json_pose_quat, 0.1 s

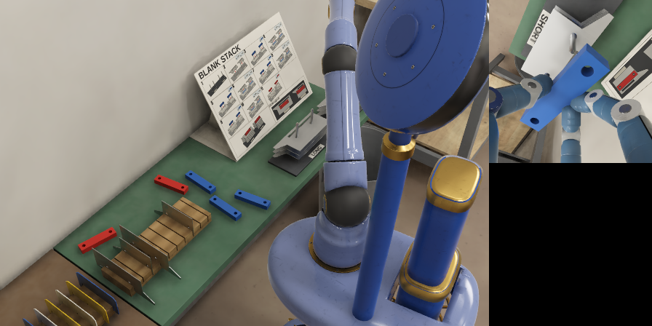R 308 -553 180, 1 -9 -100, 99 -11 2, 15, tips 0 -27 147, 0 8 144, -10 7 142. Base. Camera -226 1026 1379, 34 -63 -70, -88 -47 -1
{"arm": {"position": [0.308, -0.553, 0.180], "rotation": [0.036, 0.744, 0.666, -0.028], "gripper": 0.015, "thumb": [0.000, -0.027, 0.147], "index": [0.000, 0.008, 0.144], "middle": [-0.010, 0.007, 0.142]}, "base": [0.000, 0.000, 0.000]}

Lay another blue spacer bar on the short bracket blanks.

{"arm": {"position": [0.306, -0.566, 0.160], "rotation": [0.040, 0.717, 0.695, -0.032], "gripper": 0.000, "thumb": [0.000, -0.008, 0.139], "index": [-0.012, -0.009, 0.132], "middle": [0.001, 0.000, 0.136]}}
